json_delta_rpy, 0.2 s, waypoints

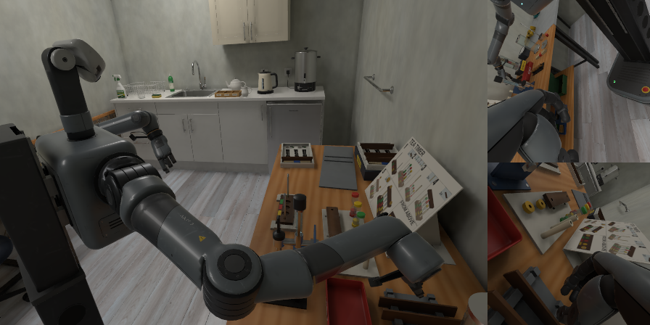R 507 -687 82, 25 -34 -91, 83 56 2, 15, tips 16 31 124, 25 63 125, 6 62 125, -13 40 66. L 395 256 174, 34 4 -94, 33 93 16, 25, tips 18 -18 107, 27 -75 109, 6 -44 75, -13 -40 67. Base. Camera -116 -764 662, 62 67 -41, 71 -70 -6

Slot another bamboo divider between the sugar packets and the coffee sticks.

{"right": {"position": {"x": 4.7, "y": 3.0, "z": -10.2}, "rotation": {"roll": 0.0, "pitch": 0.0, "yaw": 3.5}, "grip": 0.17, "thumb": {"thumb_x": 0.1, "thumb_y": -0.9, "thumb_z": 0.0}, "index": {"index_x": 0.4, "index_y": 0.0, "index_z": 0.0}, "middle": {"middle_x": 0.0, "middle_y": -0.3, "middle_z": 0.0}, "ring": {"ring_x": -0.1, "ring_y": 0.0, "ring_z": -0.6}}, "left": {"position": {"x": 0.2, "y": -0.4, "z": -0.6}, "rotation": {"roll": -0.3, "pitch": 0.3, "yaw": -0.2}, "thumb": {"thumb_x": 0.1, "thumb_y": -0.3, "thumb_z": 0.0}, "index": {"index_x": 0.0, "index_y": -0.2, "index_z": 0.9}, "middle": {"middle_x": 0.0, "middle_y": 0.0, "middle_z": -0.4}, "ring": {"ring_x": 0.0, "ring_y": 0.0, "ring_z": 0.3}}}
